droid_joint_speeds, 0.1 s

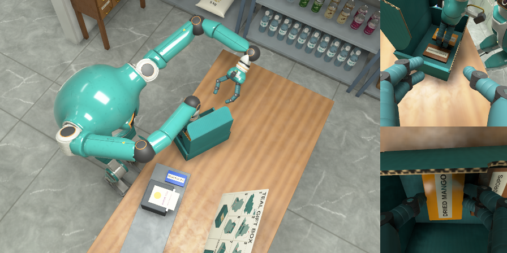R joints 134 10 -81 76 99 -92 26, 413 167 31, 12 -13 -98, 38 92 -7, 51, tips 0 -33 145, 12 35 146, -12 35 146. L joints 86 109 -58 86 159 -92 1, 434 370 160, -5 -79 -61, -100 7 0, 56, tips 0 37 146, 12 -36 147, -12 -36 147. Torso joints 381. Base. Camera 803 -440 1572, -25 37 -89, 79 61 4

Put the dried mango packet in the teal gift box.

[-0.01, 0.00, -0.01, 0.02, -0.01, 0.01, 0.02, 0.71, 0.000, -0.036, 0.005, 0.000, 0.030, 0.005, 0.000, 0.040, 0.005, 0.00, 0.01, 0.00, 0.00, 0.01, 0.00, -0.01, 0.56, 0.000, 0.000, 0.000, 0.000, 0.000, 0.000, 0.000, 0.000, 0.000, 0.000, 0.000, 0.000, 0.00]
